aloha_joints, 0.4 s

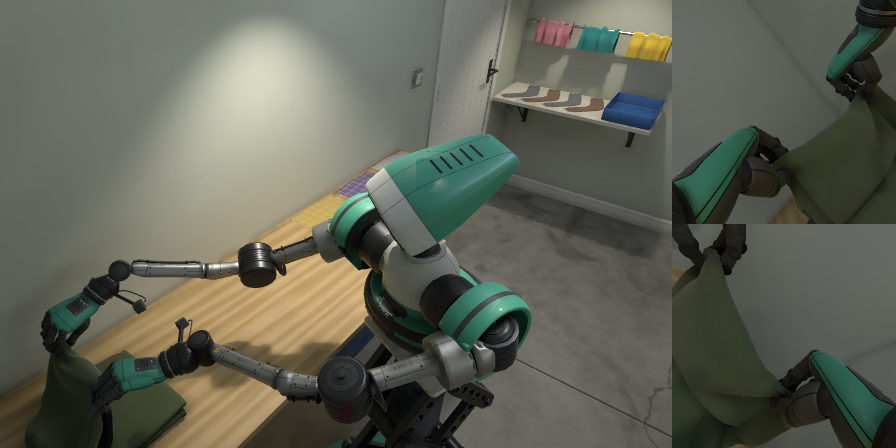R joints 65 24 -7 43 52 -50 -62, 766 -372 1048, 52 -12 -85, 75 55 38, 2, tips 21 36 124, 22 54 127, 6 51 126, -12 47 122, -27 49 109. L joints 81 -10 -90 49 -1 -52 88, 694 -173 1048, 65 -9 -75, -74 11 -66, 2, tips 14 -45 123, 24 -62 126, 3 -62 126, -12 -56 121, -27 -87 110. Torso joints 304. Base. Camera 627 620 1924, -44 -71 -56, -85 52 1
[1.421, -0.183, -1.564, 0.860, -0.013, -0.908, 1.540, 0.02, 0.014, -0.045, 0.123, 0.024, -0.062, 0.126, 0.003, -0.062, 0.126, -0.012, -0.056, 0.121, -0.027, -0.087, 0.110, 1.140, 0.418, -0.131, 0.746, 0.907, -0.866, -1.076, 0.02, 0.021, 0.036, 0.124, 0.022, 0.054, 0.127, 0.006, 0.051, 0.126, -0.012, 0.047, 0.122, -0.027, 0.049, 0.109, 0.304, 0.000, 0.000, 0.000]

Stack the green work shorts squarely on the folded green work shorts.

[1.399, -0.174, -1.563, 0.924, -0.030, -0.976, 1.557, 0.01, 0.021, -0.079, 0.102, 0.020, -0.040, 0.117, 0.004, -0.050, 0.120, -0.012, -0.056, 0.121, -0.028, -0.086, 0.110, 1.054, 0.449, -0.100, 0.857, 0.934, -0.896, -1.047, 0.00, 0.020, 0.075, 0.103, 0.018, 0.026, 0.112, 0.005, 0.041, 0.119, -0.013, 0.048, 0.122, -0.027, 0.049, 0.109, 0.304, 0.000, 0.000, 0.000]
